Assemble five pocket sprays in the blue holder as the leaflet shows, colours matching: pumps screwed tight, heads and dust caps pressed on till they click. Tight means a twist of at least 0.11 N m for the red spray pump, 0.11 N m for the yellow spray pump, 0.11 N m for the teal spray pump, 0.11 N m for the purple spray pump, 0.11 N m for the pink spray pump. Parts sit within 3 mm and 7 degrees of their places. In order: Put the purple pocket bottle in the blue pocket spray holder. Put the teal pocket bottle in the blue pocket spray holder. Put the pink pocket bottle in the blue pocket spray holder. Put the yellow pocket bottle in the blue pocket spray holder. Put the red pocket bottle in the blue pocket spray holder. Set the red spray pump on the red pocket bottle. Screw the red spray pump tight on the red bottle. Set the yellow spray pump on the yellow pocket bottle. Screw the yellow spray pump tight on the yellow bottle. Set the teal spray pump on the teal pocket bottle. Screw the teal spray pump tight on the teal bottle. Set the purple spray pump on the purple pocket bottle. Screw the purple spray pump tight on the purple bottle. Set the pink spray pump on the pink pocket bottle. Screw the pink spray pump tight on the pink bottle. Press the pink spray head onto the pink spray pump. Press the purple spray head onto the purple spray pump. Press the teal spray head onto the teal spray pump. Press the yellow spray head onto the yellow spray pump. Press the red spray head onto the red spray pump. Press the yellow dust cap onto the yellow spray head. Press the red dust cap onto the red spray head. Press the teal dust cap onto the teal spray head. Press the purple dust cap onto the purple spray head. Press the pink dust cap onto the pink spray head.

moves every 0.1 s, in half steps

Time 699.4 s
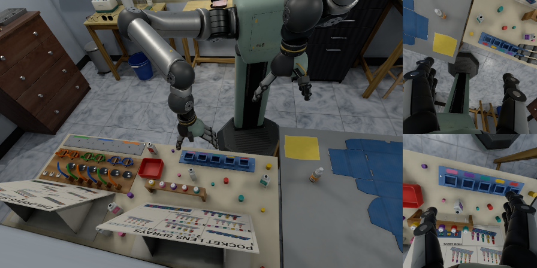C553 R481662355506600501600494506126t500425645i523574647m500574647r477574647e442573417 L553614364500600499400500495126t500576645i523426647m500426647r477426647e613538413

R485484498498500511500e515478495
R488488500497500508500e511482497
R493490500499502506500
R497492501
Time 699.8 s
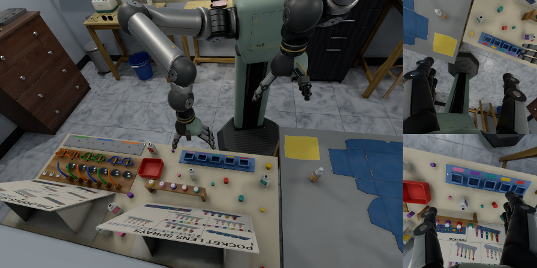C553 R479660355501600500600499505126t500425645i523574647m500574647r477574647e444569417 L553614364500600499400500495126t500576645i523426647m500426647r477426647e613538413

hold
hold
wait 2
R502498504
R504496505
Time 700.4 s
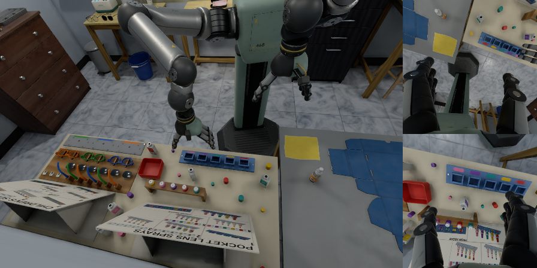C553 R479660355500600500600500505126t500425645i523574647m500574647r477574647e444569417 L553614364500600499400500495126t500576645i523426647m500426647r477426647e613538413

hold
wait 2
Ri500502499r500502499
Ri500510496r500510496
Ri500517491r500517491
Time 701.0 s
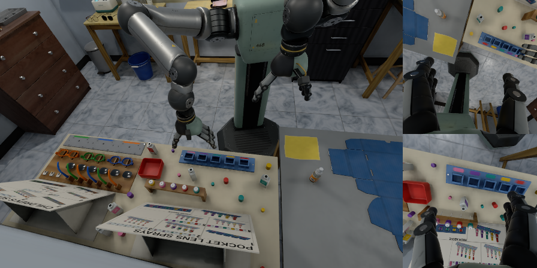C553 R479660355500600500600500505126t500425645i523579645m500574647r477579645e444569417 L553614364500600499400500495126t500576645i523426647m500426647r477426647e613538413

Ri500515492r500515492
Ri500516490r500516490
Ri500515489r500515489
hold
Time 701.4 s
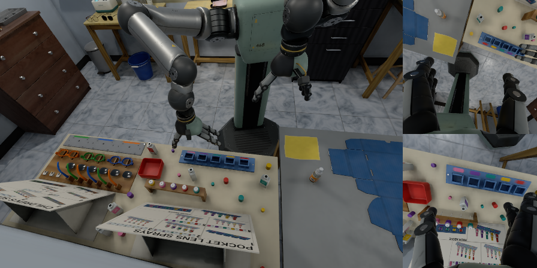C553 R479660355500600500600500505126t500424645i523600632m500574647r477600632e444569417 L553614364500600499400500495126t500576645i523426647m500426647r477426647e613538413

hold
Ri500503497r500503497
Rt500504500m500497500
R500498500499498502500t500507500m500493500
R498500496t500510500m500491500
R498502492500496500500t500510500m500490500
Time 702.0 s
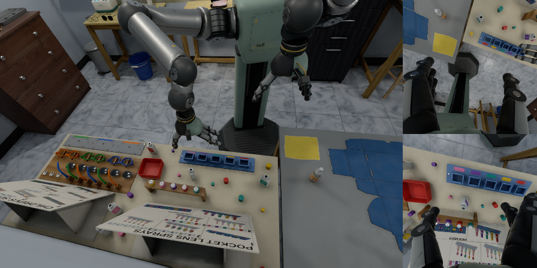C553 R478660354500600500600500506118t500431645i523600632m500567647r477600632e444569417 L553614364500600499400500495126t500576645i523426647m500426647r477426647e613538413

R497504489500494500500t500509500m500490500
R496506488500494500500t500508500m500489500
R495508490500494500500t500506499m500489499
R496510491500494500500t500506499m500489499
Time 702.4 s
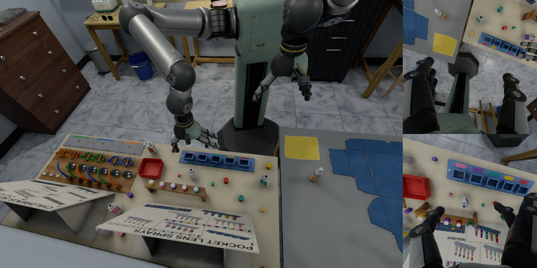C553 R477662351500600500599500511095t500441646i523600632m500554647r477600632e445569415 L553614364500600499400500495126t500576645i523426647m500426647r477426647e613538413

R498508492500492500500t500506500m500489500
R499508490500492500500t500507500m500489500
R498508492500492500500t500508500m500489500
R498510492499492502500t500509500m500489500
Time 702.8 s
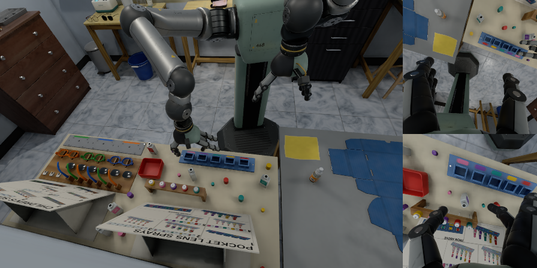C553 R476664349500600501599500516075t500448645i523600632m500540646r477600632e446570413 L553614364500600499400500495126t500576645i523426647m500426647r477426647e613538413

R498510492499492502500t500509499m500489500e502514489
R498510492500492500500t500509499m500489500e500520488
R495510492500490500500t500509500m500495500
R496510491500490500500t500509500m500495500
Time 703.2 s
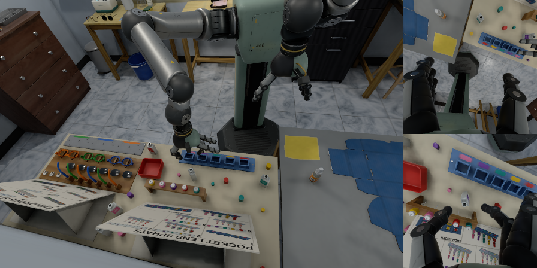C553 R475667347500600501597500523054t500457645i523600632m500529647r477600632e447573411 L553614364500600499400500495126t500576645i523426647m500426647r477426647e613538413

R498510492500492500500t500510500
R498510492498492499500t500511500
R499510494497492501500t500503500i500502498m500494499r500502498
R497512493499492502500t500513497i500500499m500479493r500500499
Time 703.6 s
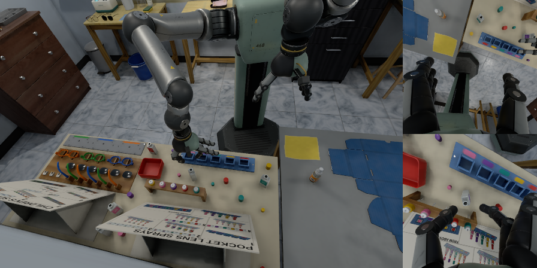C553 R475670344500600500596500529041t500467645i523600632m500525646r477600632e447574410 L553614364500600499400500495126t500576645i523426647m500426647r477426647e613538413

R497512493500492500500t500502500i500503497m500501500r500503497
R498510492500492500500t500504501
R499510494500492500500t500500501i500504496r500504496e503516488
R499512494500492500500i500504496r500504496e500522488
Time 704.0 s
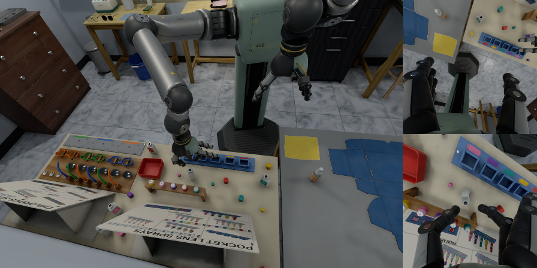C553 R474673342500600501594500535035t500472645i523598633m500524646r477598633e448575408 L553614364500600499400500495126t500576645i523426647m500426647r477426647e613538413

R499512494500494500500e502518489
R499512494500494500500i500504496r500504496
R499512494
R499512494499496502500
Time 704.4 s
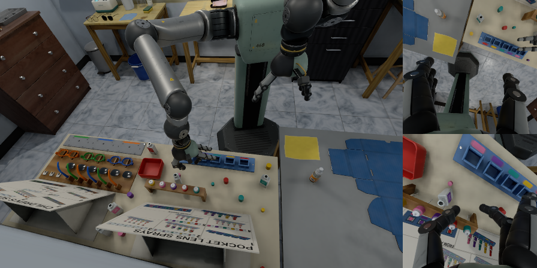C553 R473676341500600501592499539037t500472645i523598633m500526646r477598633e449578406 L553614364500600499400500495126t500576645i523426647m500426647r477426647e613538413

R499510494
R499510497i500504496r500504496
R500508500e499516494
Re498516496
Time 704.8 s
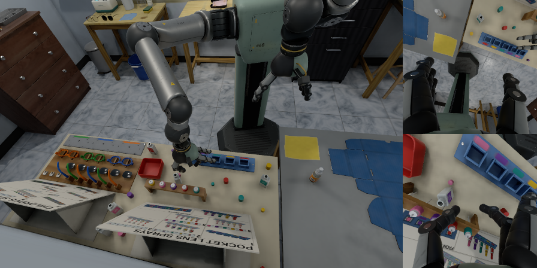C553 R473679340500600501592500540037t500472645i523598634m500526646r477598634e449580405 L553614364500600499400500495126t500576645i523426647m500426647r477426647e613538413

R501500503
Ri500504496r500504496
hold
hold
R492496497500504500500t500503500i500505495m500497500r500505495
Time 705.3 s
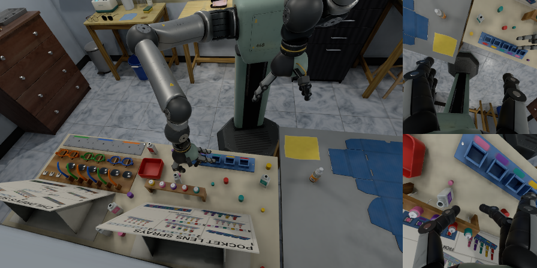C553 R473679340500600500592500540037t500472645i523597634m500526646r477597634e448581405 L553614364500600499400500495126t500576645i523426647m500426647r477426647e613538413

R478492493500512500500t500503499m500496499
R460486489500526500500t500513496i500503497m500480494r500503497
R447480486500536500500t500502500i500505495m500499500r500505495
R448486484500534500500t500505499i500505496m500494499r500505496
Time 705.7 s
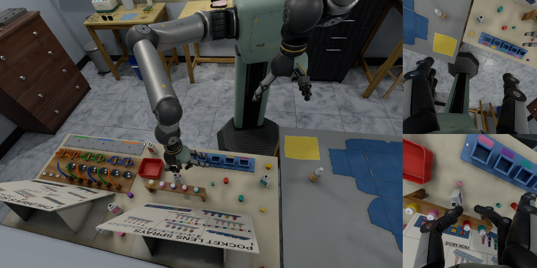C553 R464677337500600501597500523018t500479643i523597634m500515643r477597634e448582405 L553614364500600499400500495126t500576645i523426647m500426647r477426647e613538413

R456496487500528500500t500497502i500506495m500507503r500506495
R472506492500516500500i500503497m500505502r500503497
R487510499i500503497r500503497
R497506501
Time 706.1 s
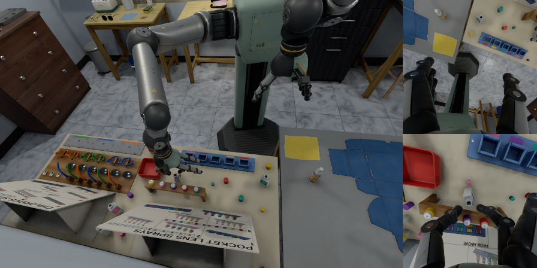C553 R458678334501600501599499510027t500477645i523601631m500521646r477601631e448583405 L553614364500600499400500495126t500576645i523426647m500426647r477426647e613538413

R501500503499500502500
hold
hold
R502506501
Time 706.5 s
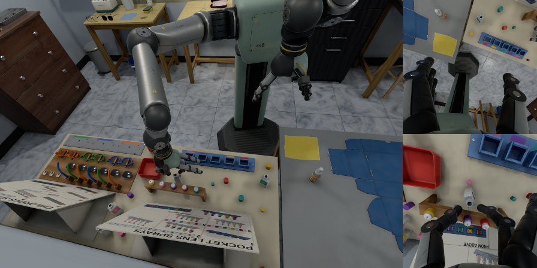C553 R457678335500600501599500510028t500476645i523603629m500522647r477603629e448583405 L553614364500600499400500495126t500576645i523426647m500426647r477426647e614538413

R501518503
R502520504
R502518504
R502510501
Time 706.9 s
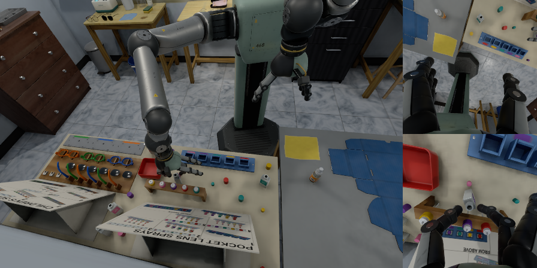C553 R457682335500600501599500510028t500476645i523603629m500522647r477603629e448585404 L553614364500600499400500495126t500576645i523426647m500426647r477426647e613538413

R502506501
hold
hold
Rt500502500m500498500
Rt500505500m500495500
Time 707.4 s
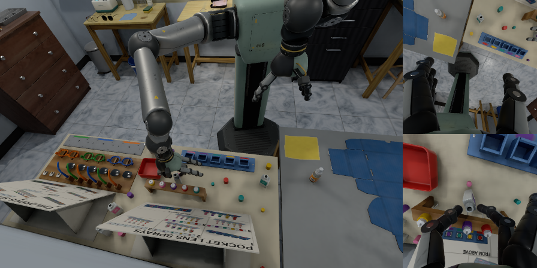C553 R457683334500600501599500510028t500477645i523603629m500522647r477603629e448586404 L553614364500600499400500495126t500576645i523426647m500426647r477426647e613538413

hold
Rt500505500m500495500
Rt500505500m500495500
Rt500505500m500495500
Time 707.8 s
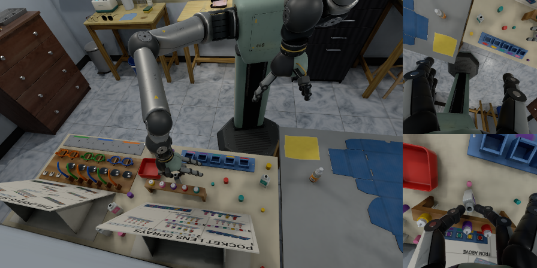C553 R457683334500600501599500510015t500483645i523603629m500515647r477603629e448586404 L553614364500600499400500495126t500576645i523426647m500426647r477426647e613538413

Rt500505500m500495500
Rt500501499m500498499
Rt500503498i500498502m500493497r500498502
Rt500506497i500494505m500489495r500494505
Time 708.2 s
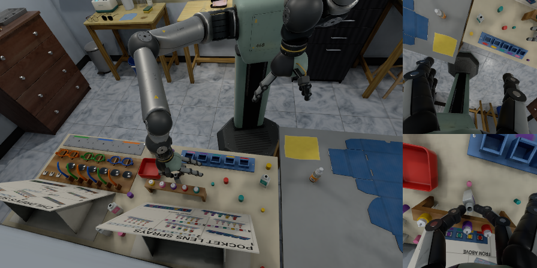C553 R457683334500600501599500510012t500484645i523602630m500514646r477602630e448586404 L553614364500600499400500495126t500576645i523426647m500426647r477426647e613538413

R501496503t500507497m500489495
R502488504i500494505r500494505
R502476504i500494505m500490496r500494505
R503468502i500494505r500494505
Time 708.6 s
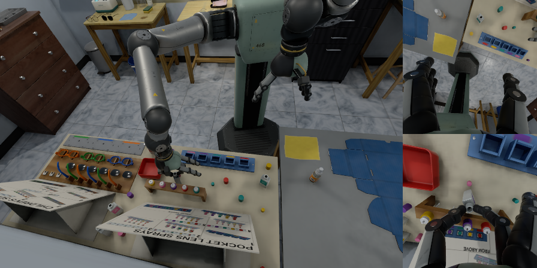C553 R457680335500600501599500510011t500484644i523595636m500513646r477595636e448585404 L553614364500600499400500495126t500576645i523426647m500426647r477426647e613538413

R502466501i500493505r500493505
R502474501
R503484502
R503490502i500496502r500496502
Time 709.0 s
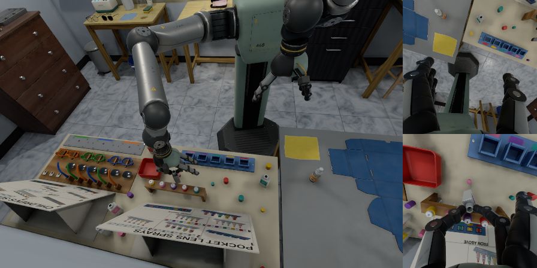C553 R458676334500600501599500510011t500484644i523589640m500513646r477589640e448583405 L553614364500600499400500495126t500576645i523426647m500426647r477426647e613538413

Ri500496502r500496502
R501498503i500496502r500496502
Ri500495502r500495502
hold
Ri500495502r500495502
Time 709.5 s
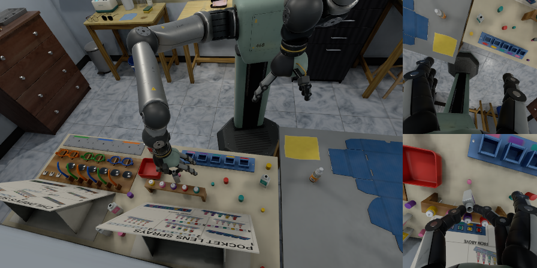C553 R457676334500600501599500510011t500484644i523582643m500513646r477582643e448583405 L553614364500600499400500495126t500576645i523426647m500426647r477426647e613538413

R506496509500496500500
R517496518500488500500
R530492531500472500500
R544490546501450498500e487484520
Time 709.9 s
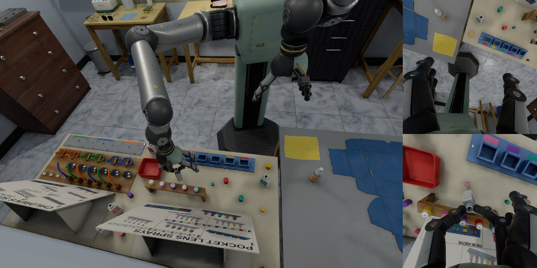C553 R461676338500600501598500521011t500484644i523579644m500513646r477579644e446582407 L553614364500600499400500495126t500576645i523426647m500426647r477426647e613538413

R553486554502432497500
R555486556502422497500
R555488556504420498500
R554492557503422499500
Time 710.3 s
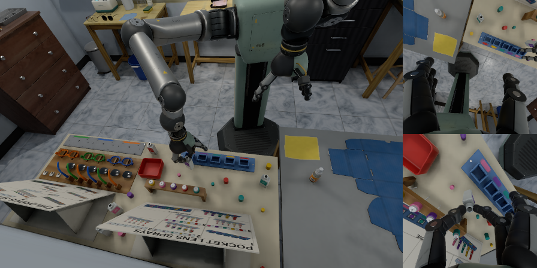C553 R472673350501600503572497569011t500484644i523579644m500513646r477579644e443579412 L553614364500600499400500495126t500576645i523426647m500426647r477426647e613538413

R552494553503436499500
R548500549503452499500e501492503
R538504538501470498500e502494501
R525510525501486498500
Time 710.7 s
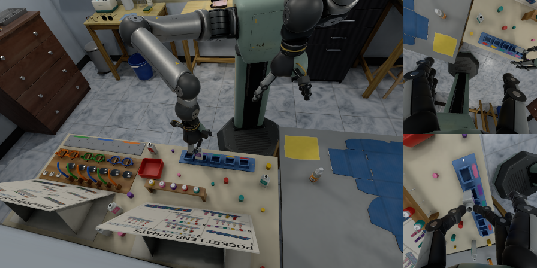C553 R481674359500600504541496591011t500484644i523579644m500513646r477579644e442577414 L553614364500600499400500495126t500576645i523426647m500426647r477426647e613538413

R513508513
hold
hold
hold
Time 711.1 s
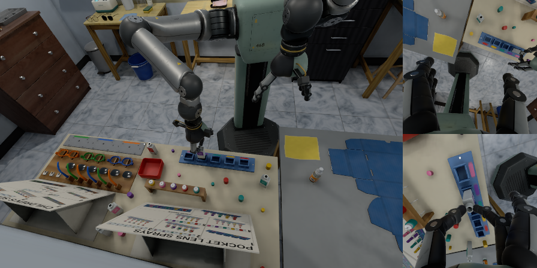C553 R483675361501600505540496592011t500484644i523579644m500513646r477579644e442578414 L553614364500600499400500495126t500576645i523426647m500426647r477426647e613538413

R502500501500506500500
R502504501499512502500
R502506501
R503508502497502501500
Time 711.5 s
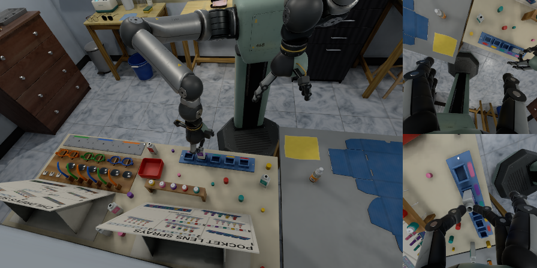C553 R483676361500600504545496589011t500484644i523579644m500513646r477579644e442578414 L553614364500600499400500495126t500576645i523426647m500426647r477426647e613538413

R503510502
R501514503
R501516503
R501518503
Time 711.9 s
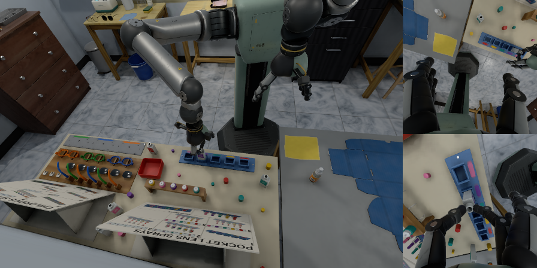C553 R483680361500600503545497589011t500484644i523579644m500513646r477579644e442580413 L553614364500600499400500495126t500576645i523426647m500426647r477426647e613538413

R502514501
R502508501
hold
hold
hold
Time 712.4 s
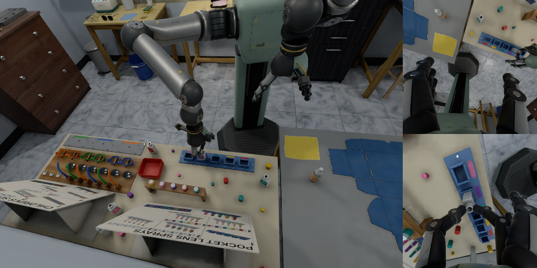C553 R483682361500600503544497590012t500484644i523579644m500514646r477579644e442581413 L553614364500600499400500495126t500576645i523426647m500426647r477426647e613538413

Rt500503499m500495498
Rt500501500m500499500
Rt500499500m500501500
Rt500499500
Rt500499500m500501500
Rt500498500
Rt500495500i500502499m500505500r500502499
Rt500495500i500511494m500505500r500511494
Ri500514492m500505500r500514492
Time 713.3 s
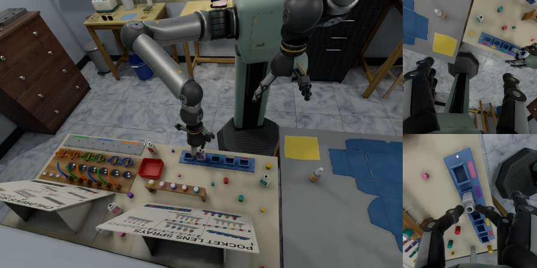C553 R483682361500600503545497589022t500479645i523585641m500519646r477585641e442581413 L553614364500600499400500495126t500576645i523426647m500426647r477426647e613538413

Ri500514492r500514492
Ri500511492r500511492
Ri500510493r500510493
Ri500507494r500507494
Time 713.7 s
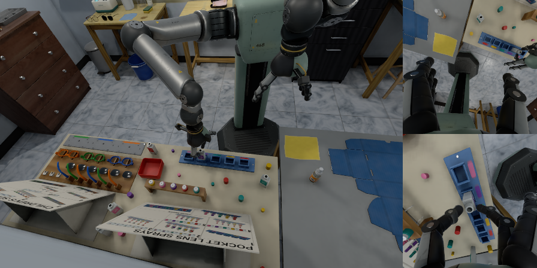C553 R483682361500600503545497589025t500478645i523599632m500521646r477599632e442581413 L553614364500600499400500495126t500576645i523426647m500426647r477426647e613538413

hold
Ri500502498r500502498
R508494498500502500500t500496500m500504500 L506500509
R519488493500504500500t500495500m500505500 L512504519
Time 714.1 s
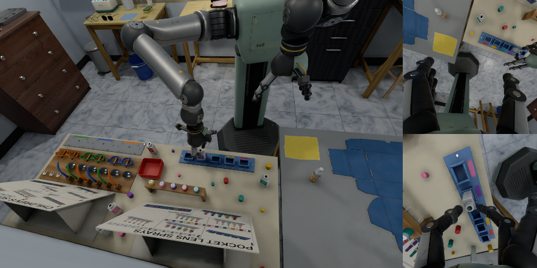C553 R484681360500600503545497589029t500476645i523602629m500523646r477602629e442581412 L553614365500600499400500495126t500576645i523426647m500426647r477426647e614538413

R541482483500508500500t500495500 L522514533
R568480470499514502500e549480452 L532532551
R589480456497518501500e566480440 L538548559
R596484452497524501500e572488437 L542556561
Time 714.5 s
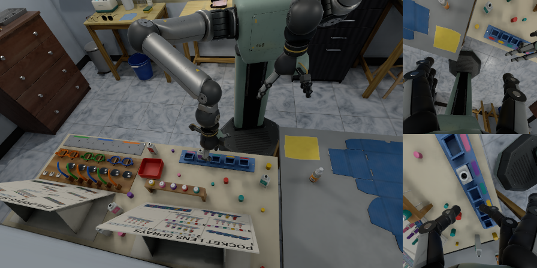C553 R499678352500600502555498584036t500472645i523602629m500526646r477602629e451577404 L560622375500600499400500495126t500576645i523426647m500426647r477426647e626539411

R598488453498528499500e576496439 L537560558
R598492453498528499500 L534564559
R595494453498528499500 L533566556
R595496453497528501500 L531564552
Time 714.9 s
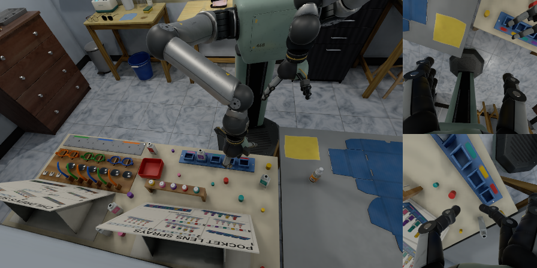C553 R520676341500600502572499569036t500472645i523602629m500526646r477602629e468577391 L567637387500600499400500495126t500576645i523426647m500426647r477426647e637545407

R596498452497526501500 L529560549
R593502452497522501500 L523550538
R586504457498516499500 L518538528
R570508468500510500500 L511524516e506508494
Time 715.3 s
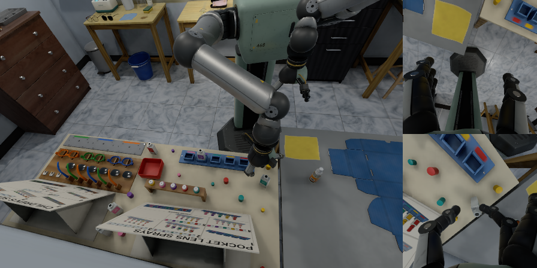C553 R539677332500600501581499558036t500472645i523602629m500526646r477602629e488580382 L571647394500600499400500495126t500576645i523426647m500426647r477426647e642550403

R550508477 L504512512
R529508487 L500504507
R515506495
R506502499
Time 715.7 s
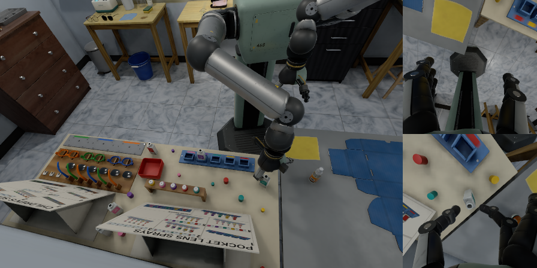C553 R545679329500600501582499557036t500472645i523602629m500526646r477602629e497583380 L572648395500600499400500495126t500576645i523426647m500426647r477426647e642550403

hold
R499498502
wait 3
R499498502 L501496503
hold
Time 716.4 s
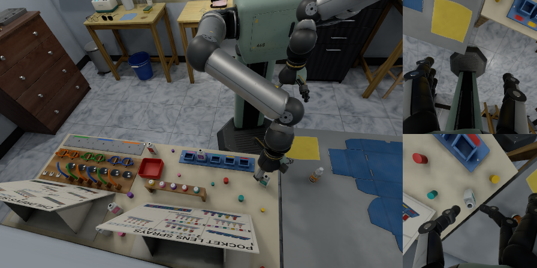C553 R545679328500600501582499557036t500472645i523602629m500526646r477602629e497583380 L572648395500600499400500495126t500576645i523426647m500426647r477426647e642550403

hold
hold
R499500502500490500500e506494501
R501500503500480500500
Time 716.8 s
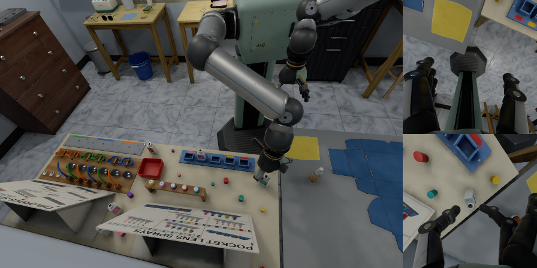C553 R545680328500600501580499560036t500472645i523602629m500526646r477602629e497582380 L572648395500600499400500495126t500576645i523426647m500426647r477426647e642550403

R502498501500470500500
R503496502498464499500
R503498502498470499500
R501498503500480500500
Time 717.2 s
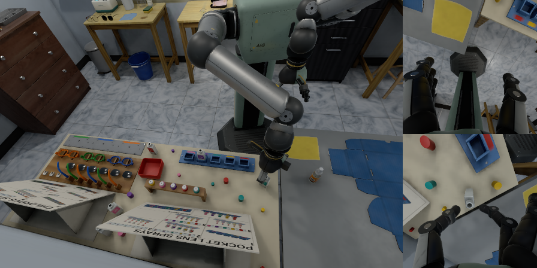C553 R545680328500600501563499577036t500472645i523602629m500526646r477602629e498580380 L572648395500600499400500495126t500576645i523426647m500426647r477426647e642550403

hold
hold
hold
R502516501
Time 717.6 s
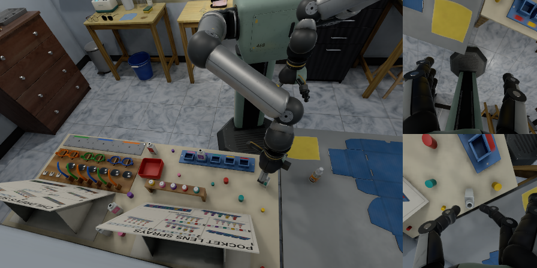C553 R545680328500600501562499579036t500472645i523602629m500526646r477602629e498580380 L572648395500600499400500495126t500576645i523426647m500426647r477426647e642550403

R502532501
R502536501
R500528500
R501520503
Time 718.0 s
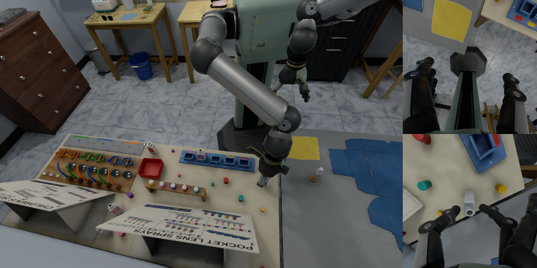C553 R545687328500600501562499579036t500472645i523602629m500526646r477602629e499585379 L572648395500600499400500495126t500576645i523426647m500426647r477426647e642550403

R501510503
R501502503
hold
Rt500501500m500499500
Rt500504500m500495500
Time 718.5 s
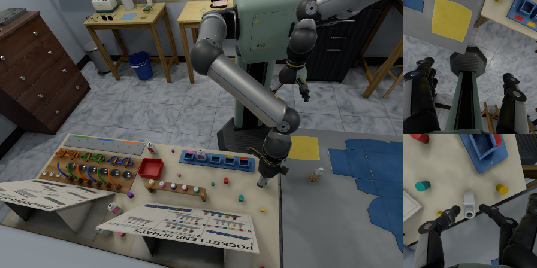C553 R545688328500600501562499579035t500473645i523602629m500525646r477602629e499586379 L572648395500600499400500495126t500576645i523426647m500426647r477426647e642550403

hold
Rt500504500m500495500
Rt500504500m500495500
Rt500504500m500495500
